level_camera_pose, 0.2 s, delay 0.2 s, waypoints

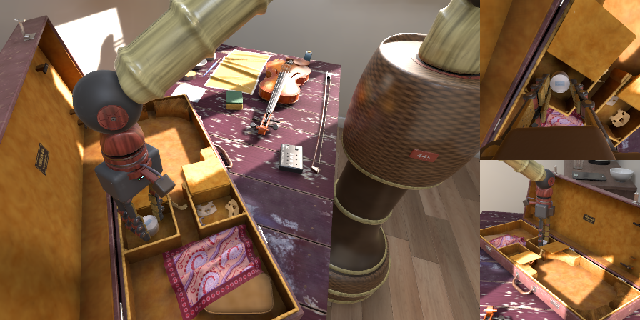R -161 461 300, 0 100 1, 53 -1 85, 37. Camera 525, 4 68 73, 100 -6 0
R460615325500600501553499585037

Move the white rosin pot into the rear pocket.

R460619325500600501553499585047
